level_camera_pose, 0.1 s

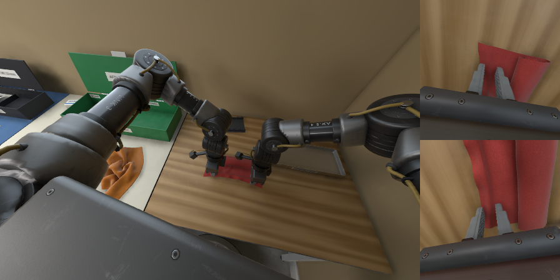R 188 617 283, 0 100 0, 21 0 98, 22. L 18 617 324, 0 100 0, 22 0 98, 21. Base. Camera 1436, 0 77 63, 100 0 0
R547654321500600500521500598022 L504654331500600500522500598021 B500500500

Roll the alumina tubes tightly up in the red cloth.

R547656321500600500521500598022 L504656331500600500521500598021
